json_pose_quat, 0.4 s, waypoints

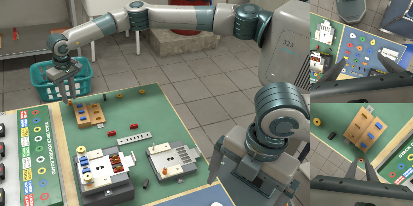R 599 -706 40, 0 0 -100, 100 6 0, 30. L 682 92 294, 0 0 -100, 0 100 0, 128. Base. Camera 1069 154 845, -58 -48 -66, -67 74 5
{"right": {"position": [0.599, -0.706, 0.040], "rotation": [0.001, -0.687, -0.727, 0.000], "gripper": 0.030}, "left": {"position": [0.682, 0.092, 0.294], "rotation": [0.001, 0.001, -1.000, -0.001], "gripper": 0.128}, "base": [0.000, 0.000, 0.000]}

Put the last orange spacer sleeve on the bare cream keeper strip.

{"right": {"position": [0.599, -0.705, 0.019]}}
